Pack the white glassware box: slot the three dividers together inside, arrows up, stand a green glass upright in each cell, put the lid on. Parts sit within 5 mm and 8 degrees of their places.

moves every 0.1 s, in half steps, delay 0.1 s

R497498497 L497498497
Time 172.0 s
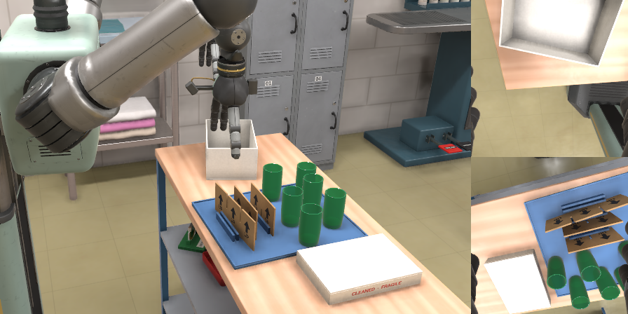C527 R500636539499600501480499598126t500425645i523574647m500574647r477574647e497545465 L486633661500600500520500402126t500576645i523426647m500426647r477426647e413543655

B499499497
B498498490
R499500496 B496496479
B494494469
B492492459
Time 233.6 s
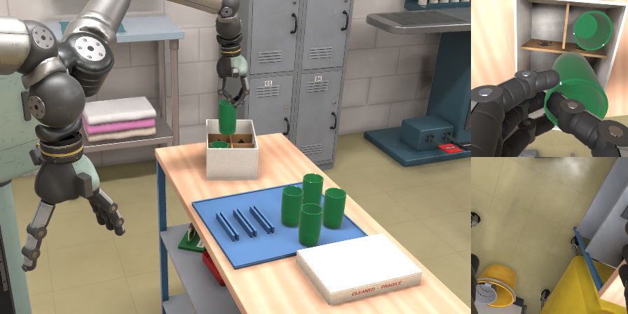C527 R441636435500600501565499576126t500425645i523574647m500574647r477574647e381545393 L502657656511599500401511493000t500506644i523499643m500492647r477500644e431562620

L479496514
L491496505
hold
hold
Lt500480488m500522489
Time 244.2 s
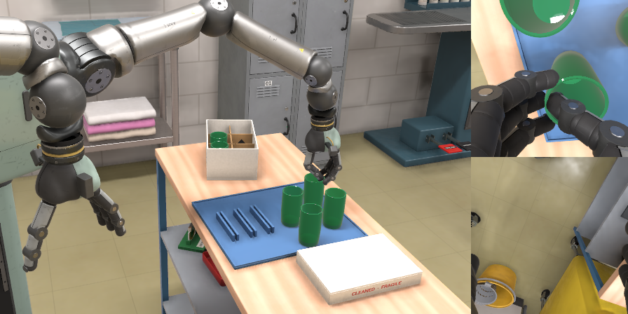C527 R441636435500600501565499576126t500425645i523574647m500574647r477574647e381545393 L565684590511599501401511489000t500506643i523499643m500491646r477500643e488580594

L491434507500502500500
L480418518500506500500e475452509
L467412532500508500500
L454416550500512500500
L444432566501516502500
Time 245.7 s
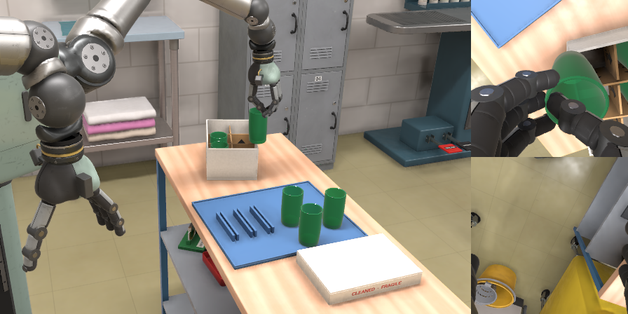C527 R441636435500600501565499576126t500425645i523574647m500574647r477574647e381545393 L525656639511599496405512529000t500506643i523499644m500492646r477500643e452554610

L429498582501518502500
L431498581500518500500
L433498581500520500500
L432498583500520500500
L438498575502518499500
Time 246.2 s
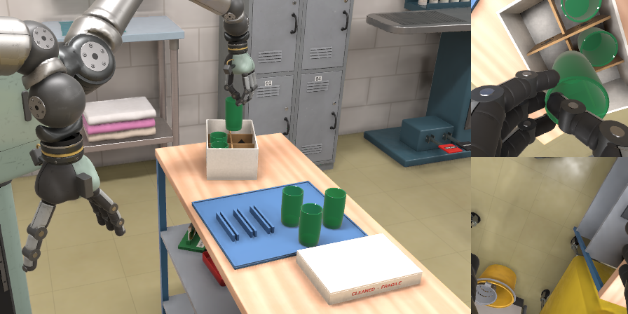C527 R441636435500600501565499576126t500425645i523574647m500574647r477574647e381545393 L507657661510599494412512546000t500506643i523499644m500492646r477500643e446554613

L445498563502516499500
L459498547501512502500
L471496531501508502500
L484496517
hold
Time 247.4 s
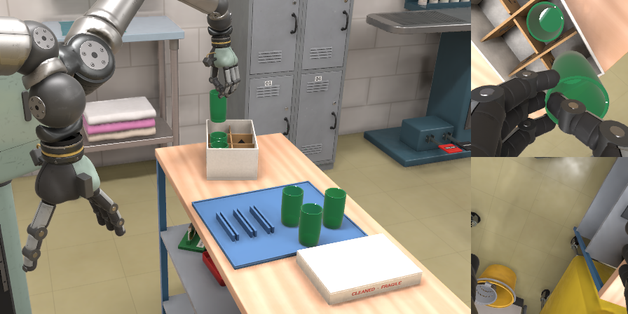C527 R441636435500600501565499576126t500425645i523574647m500574647r477574647e381545393 L496657675509599494418511556000t500506643i523499644m500492646r477500643e444558615

hold
L498508501502500501500
L501518502504500505500
L501532502
L498540501
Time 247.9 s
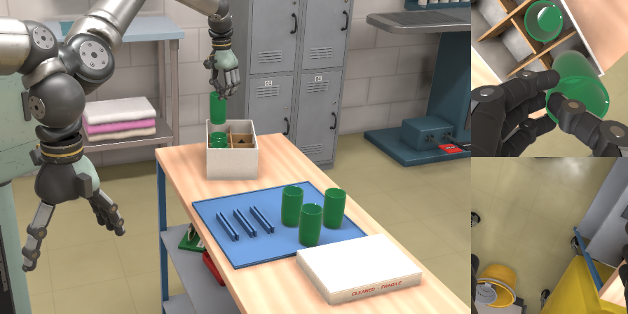C527 R441636435500600501565499576126t500425645i523574647m500574647r477574647e381545393 L496660675507600495418509556000t500506643i523499644m500492646r477501643e446559616

L498554499
L496562501
L498562499
L498554499
L498544499
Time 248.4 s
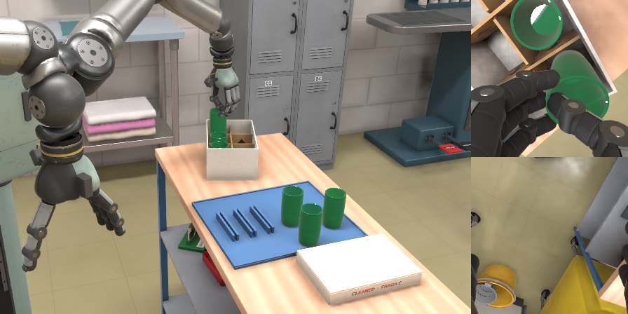C527 R441636435500600501565499576126t500425645i523574647m500574647r477574647e381545393 L496675675507600495418508556000t500506643i523499644m500492646r477501643e448568619

L498536499
L496528499
L496520501
L498512501t500482490m500520490r500506496
L498508499
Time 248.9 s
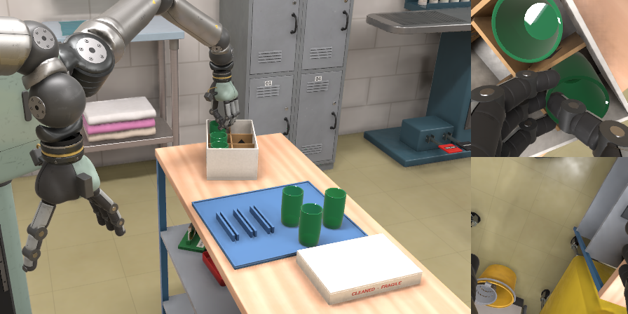C527 R441636435500600501565499576126t500425645i523574647m500574647r477574647e381545393 L496685675507600495418508556000t500506643i523499644m500492646r477501643e449574621

L498504499
L498502499
hold
hold
Lt500486493i500506497m500515493r500505498
Lt500495498i500502499m500505498r500502499
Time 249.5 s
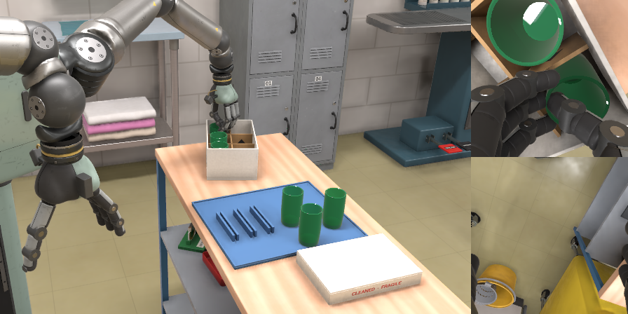C527 R441636435500600501565499576126t500425645i523574647m500574647r477574647e381545393 L496687675507600495418508556000t500507644i523499644m500492646r477501643e449576621

Lt500501500i500499500m500499500r500499500
hold
Lt500501500i500499500r500499500
Li500499500m500499500r500499500
Lt500502500i500497500m500498500r500497500
Lm500498500
Lt500502500
Lm500500499
L498496501i500496501m500501500r500495501
L498482501t500502500i500495502m500500501r500494502
L499464496i500495502m500500501r500494502
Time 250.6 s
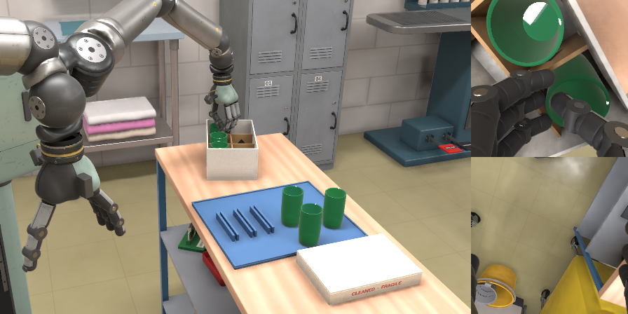C527 R441636435500600501565499576126t500425645i523574647m500574647r477574647e381545393 L496687675507600495418508556004t500511644i523494644m500489646r477496644e450576621

L503442481500506500500t500502501i500496502r500495502
L511430459500514500500e498436478
L522440436499524498500
L532462414498532499500
L537480402498536499500i500499500
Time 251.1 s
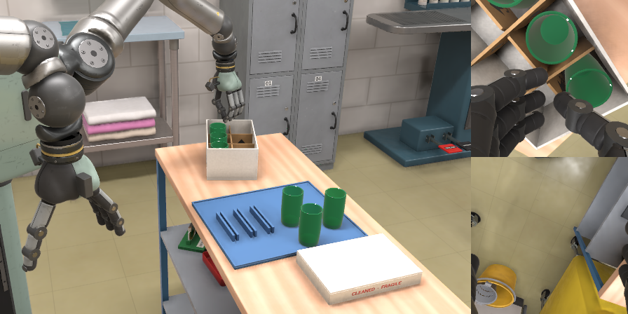C527 R441636435500600501565499576126t500425645i523574647m500574647r477574647e381545393 L499673667507600495424508564007t500513645i523489647m500489647r477489646e448562617

L535492403500536500500
L537498400500536500500
L537498402498536499500
L537498402498536499500
L537498400498538499500
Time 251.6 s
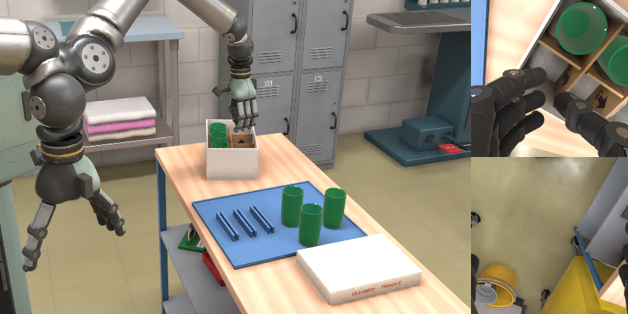C527 R441636435500600501565499576126t500425645i523574647m500574647r477574647e381545393 L510671641505600493450509586007t500513645i523488647m500489647r477489646e451553610

L537498400498536501500
L537500400498536501500
L535500403499536498500e536494473
L537498400499536498500
L537498400498536499500
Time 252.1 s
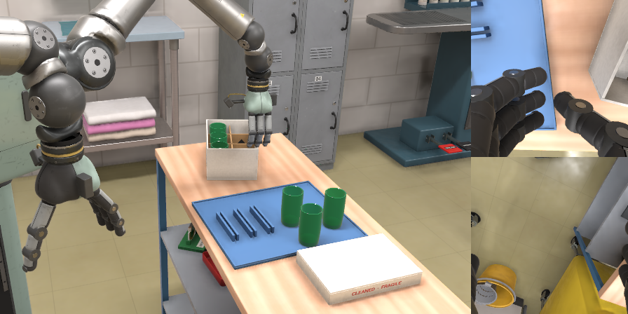C527 R441636435500600501565499576126t500425645i523574647m500574647r477574647e381545393 L521671614502600491482509598007t500513645i523488647m500489647r477489646e459550604

L537498402498536501500
L537500402498536501500
L535500403499536498500
L537502400499536498500
L536504405498536501500e553514458
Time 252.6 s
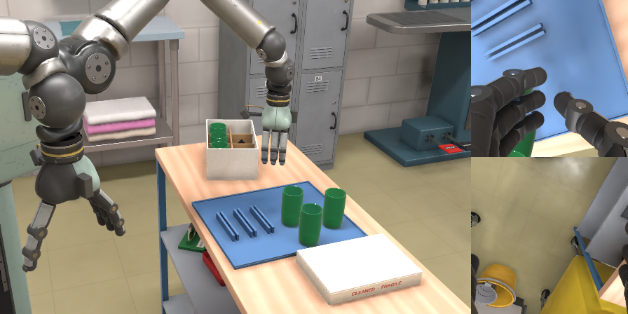C527 R441636435500600501565499576126t500425645i523574647m500574647r477574647e381545393 L532671587499600490516510598007t500513645i523488647m500489647r477489646e470552597

L531512419498532501500
L525518433500524500500
L515520456499516498500
L506518478
L500510492498502499500
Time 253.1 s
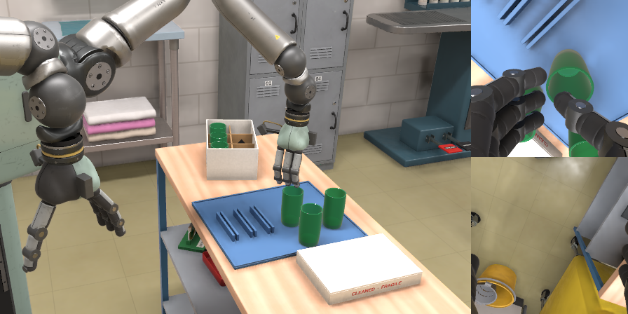C527 R441636435500600501565499576126t500425645i523574647m500574647r477574647e381545393 L540675567496599491541510591007t500513645i523488647m500489647r477489646e482556588

hold
hold
hold
L496508499t500502500i500499500m500498500r500498501
L498520499500502500500t500504500i500496500m500496500r500496501
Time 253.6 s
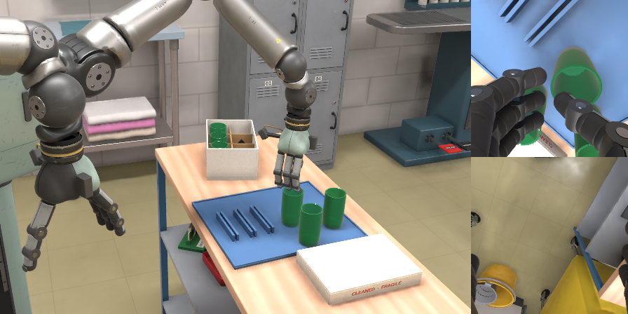C527 R441636435500600501565499576126t500425645i523574647m500574647r477574647e381545393 L541677566496599490542511590007t500513645i523488647m500489647r477489646e483558588

L498528501r500496500
L498530501
L496524499
L498514499
hold
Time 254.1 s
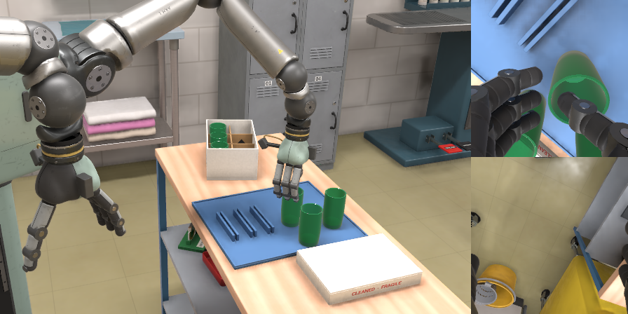C527 R441636435500600501565499576126t500425645i523574647m500574647r477574647e381545393 L541684565496599490543511590014t500517645i523485647m500485647r477485646e485562588

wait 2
L496498501
Lt500498500i500502500m500503499r500501500
Lt500495500i500505500m500506499r500504500
Lt500495500m500506500
Lt500495500i500505500m500505500r500505500
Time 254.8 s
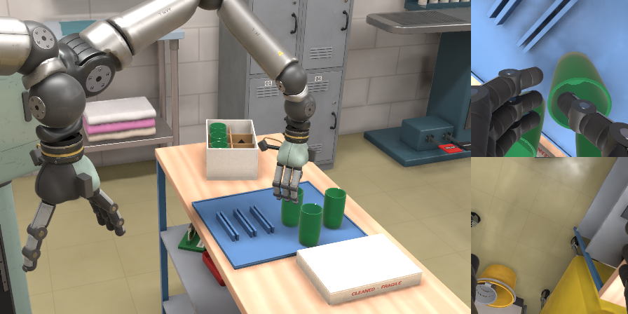C527 R441636435500600501565499576126t500425645i523574647m500574647r477574647e381545393 L541685565496599490543511590011t500516645i523486647m500487647r477486646e486563588

Lt500495500i500505500m500505500r500505500
Lt500495500i500505500m500505500r500505500
L498494499t500499500i500505500m500504500r500505500
L498484499t500499500i500502500m500501500r500502500
L496470501t500489495i500504498m500506497r500504498
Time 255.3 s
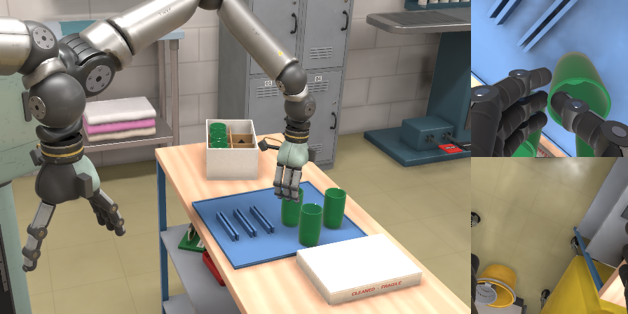C527 R441636435500600501565499576126t500425645i523574647m500574647r477574647e381545393 L541685565496599490543511590000t500511646i523493647m500493647r477493647e486563588

L495448505t500479489i500508496m500511495r500508496
L493428510502504499500t500473484i500512493m500515492r500511494
L487412528502510499500t500476485m500517491
L479412550500514500500i500507497m500521490r500508497e457440495
L472426570500518500500t500478487
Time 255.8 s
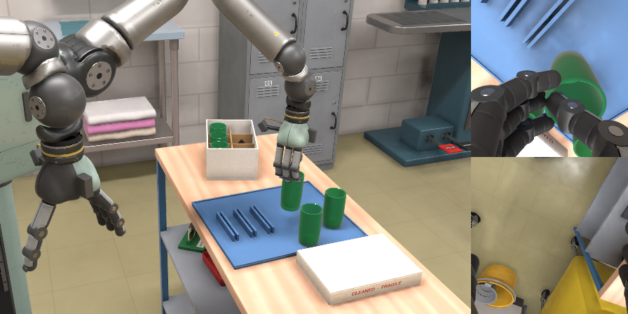C527 R441636435500600501565499576126t500425645i523574647m500574647r477574647e381545393 L540670568496599491546510588000t500506644i523500643m500491647r477499643e479553588

L467440584500522500500
L463460591501526502500
L463472598501528502500
L462484602502528499500
L460490603502528499500
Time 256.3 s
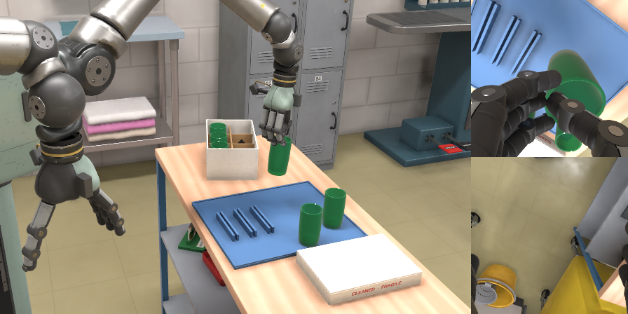C527 R441636435500600501565499576126t500425645i523574647m500574647r477574647e381545393 L531657591494599491564511576000t500506644i523501643m500492647r477499644e468542590

L460494601500528500500
L460498601500528500500
L460500603502528499500
L462498602502528499500
L462498600502528499500
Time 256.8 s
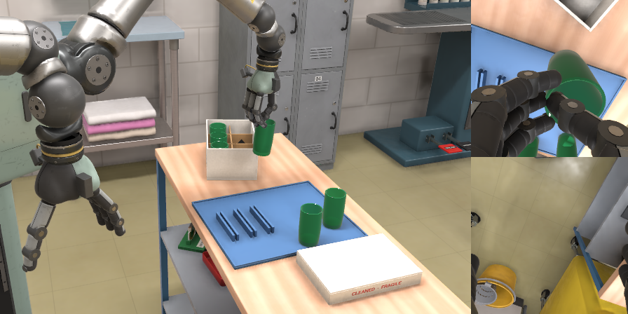C527 R441636435500600501565499576126t500425645i523574647m500574647r477574647e381545393 L521656619492599493581510557000t500506644i523501643m500492647r477499644e464541592

L459498599502528499500
L460498601502528499500t500478487m500521489r500507496
L461498598500528500500
L466498586500524500500
L469498575502522499500
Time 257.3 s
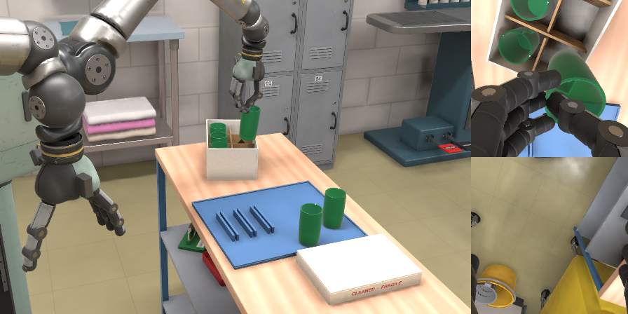C527 R441636435500600501565499576126t500425645i523574647m500574647r477574647e381545393 L510657646491599496594510534000t500506644i523501643m500492647r477500644e465546597

L478498554502516499500
L484496533502510499500
L492496515
hold
hold
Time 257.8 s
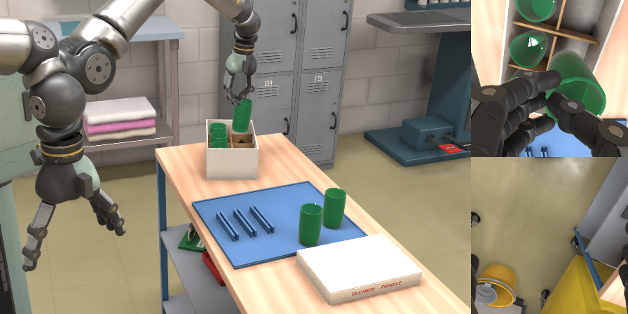C527 R441636435500600501565499576126t500425645i523574647m500574647r477574647e381545393 L506657659490600498597510522000t500506644i523501644m500492647r477500644e465550600

hold
L498506501499500488500t500479487i500506497m500522488r500506497
L498516501498500480500
L496528501500500485500
L496538501
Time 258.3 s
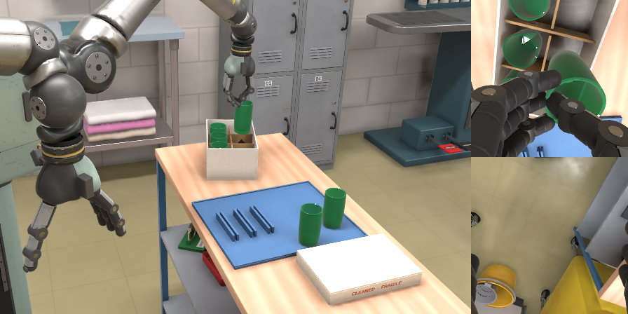C527 R441636435500600501565499576126t500425645i523574647m500574647r477574647e381545393 L506659660498600497598503522000t500506644i523501643m500492647r477500644e461550602

L498556501
L500564500
L498562499
L496552499
L496542499
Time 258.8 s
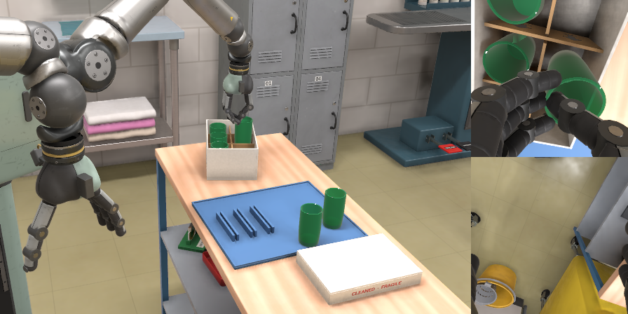C527 R441636435500600501565499576126t500425645i523574647m500574647r477574647e381545393 L506674660499600497598501522000t500506644i523501643m500492647r477500644e463558607

L498538499
L498528501
L498520501
L498512501
L498508499
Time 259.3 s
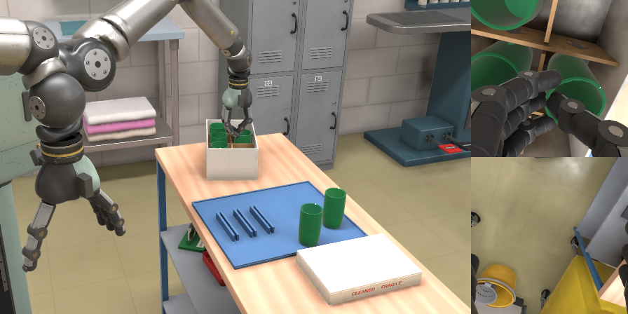C527 R441636435500600501565499576126t500425645i523574647m500574647r477574647e381545393 L506684660499600498598501522000t500506644i523501643m500492647r477500644e465564609

L496504499t500479488m500523487
hold
L498498501
L498498501
hold
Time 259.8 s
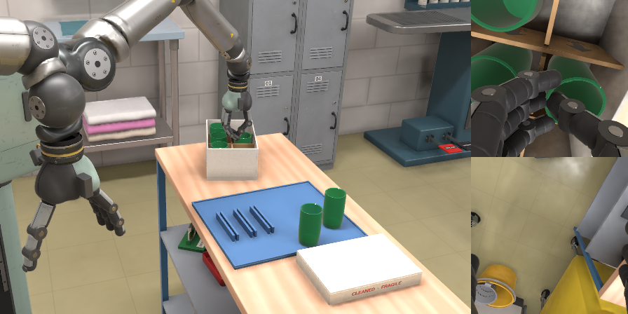C527 R441636435500600501565499576126t500425645i523574647m500574647r477574647e381545393 L506686660500600498598501522000t500506644i523501643m500492647r477500644e465566609

hold
L498498499t500489495i500503499m500512495r500503499
Lt500499500i500501500m500501500r500501500
Lt500501500i500499500m500499500r500499500
hold
Lt500500499i500499499m500499499r500499499
Lt500501499i500498500r500498500
Lt500504499i500496500m500496499r500495500
Li500495501m500497500
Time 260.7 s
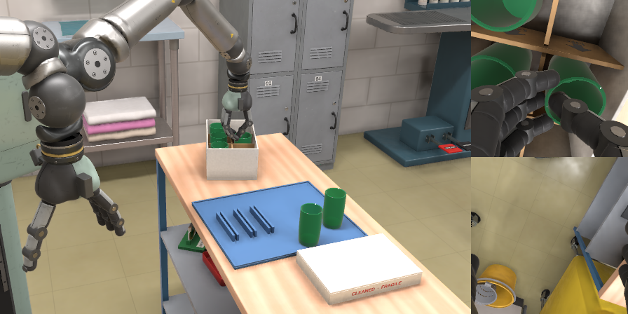C527 R441636435500600501565499576126t500425645i523574647m500574647r477574647e381545393 L506686660500600498598501522001t500509644i523499643m500489647r477498644e465566609

Lt500503500m500498500
Li500496501r500497501
L498490501
L498474501
L504452491t500501501i500498501m500501500r500498501
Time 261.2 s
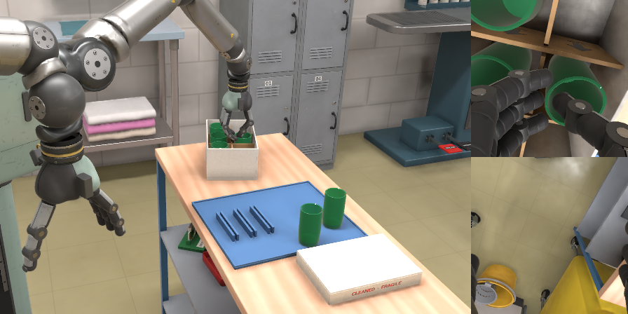C527 R441636435500600501565499576126t500425645i523574647m500574647r477574647e381545393 L506686660500600498598501522007t500512644i523493645m500487647r477493644e465565609

L513432472i500497502r500497502
L527436449r500497502
L542454428499502502500i500497501
L553474415
L556488412499502502500r500499500
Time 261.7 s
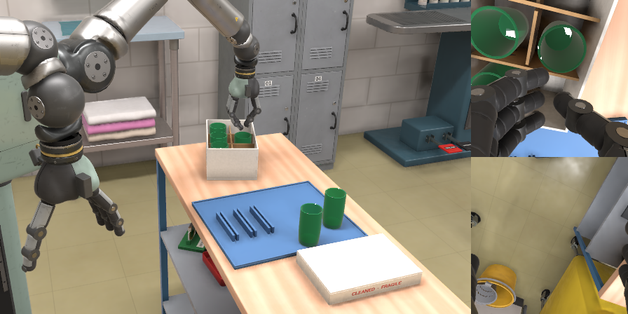C527 R441636435500600501565499576126t500425645i523574647m500574647r477574647e381545393 L512672649499600498598501521007t500513645i523490646m500488647r477490646e465554603

L556496410499502502500
L555498408r500499500
L553498408501500502500
L554498410501502504500
L556500410
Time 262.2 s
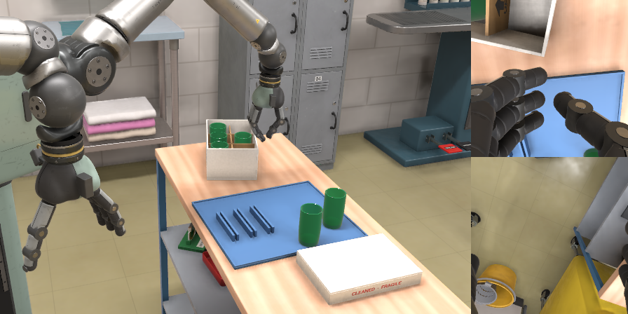C527 R441636435500600501565499576126t500425645i523574647m500574647r477574647e381545393 L528670625497600498598504520007t500513645i523489646m500488647r477489646e472551595

L556500410499502502500
L556498410
L554498412499500502500e543514455
L554500410499502502500e546518450
L555500408501502502500
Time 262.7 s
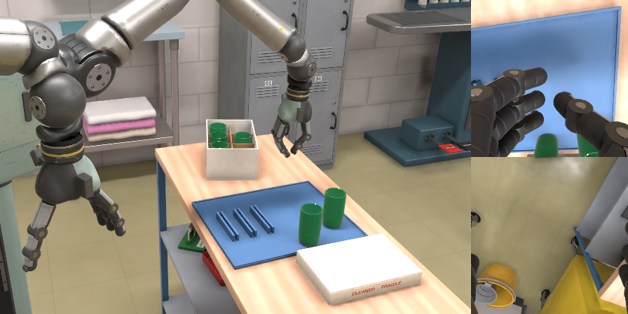C527 R441636435500600501565499576126t500425645i523574647m500574647r477574647e381545393 L544671601493600498598507518007t500513645i523488646m500488647r477488646e483554585

L556500410501502502500
L554502412
L550508418498502501500
L542514428
L529518448500500500500
